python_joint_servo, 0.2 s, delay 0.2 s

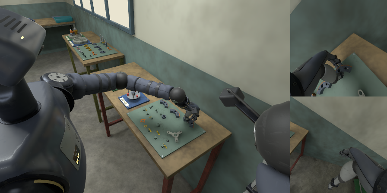R joints 100 60 -62 111 -101 98 -133, 506 -275 356, 0 0 -100, 100 0 0, 96, tips 15 -12 123, 21 106 124, 4 106 125, -13 107 122, -28 104 102. L joints 66 35 -73 85 38 -72 62, 661 187 43, 0 0 -100, -98 -18 0, 16, tips 15 -31 124, 24 -62 125, 6 -62 125, -10 -42 56, -22 -42 51. Torso joints 703. Base. Camera 234 -338 672, 24 77 -60, 95 -30 0
right.servo_j([1.744, 1.048, -1.090, 1.939, -1.763, 1.711, -2.320])
right.gripper.move(0.096)
right.move_thumb(0.015, -0.012, 0.123)
right.move_index(0.021, 0.106, 0.124)
right.move_middle(0.004, 0.106, 0.125)
right.move_ring(-0.013, 0.107, 0.122)
right.move_little(-0.028, 0.104, 0.102)
left.servo_j([1.156, 0.609, -1.266, 1.488, 0.668, -1.262, 1.082])
left.gripper.move(0.016)
left.move_thumb(0.015, -0.031, 0.124)
left.move_index(0.024, -0.062, 0.125)
left.move_middle(0.006, -0.062, 0.125)
left.move_ring(-0.010, -0.042, 0.056)
left.move_little(-0.022, -0.042, 0.051)
torso.move(0.703)
base.move(0.000, 0.000, 0.000)

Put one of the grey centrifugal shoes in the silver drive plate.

right.servo_j([1.743, 1.048, -1.090, 1.942, -1.764, 1.711, -2.317])
left.servo_j([1.176, 0.875, -1.233, 1.689, 0.897, -1.133, 0.758])
left.gripper.move(0.002)
left.move_thumb(0.017, -0.046, 0.119)
left.move_index(0.023, -0.054, 0.122)
left.move_middle(0.006, -0.055, 0.122)
left.move_ring(-0.010, -0.043, 0.055)
left.move_little(-0.021, -0.042, 0.051)
torso.move(0.704)
base.move(0.000, 0.000, -0.001)
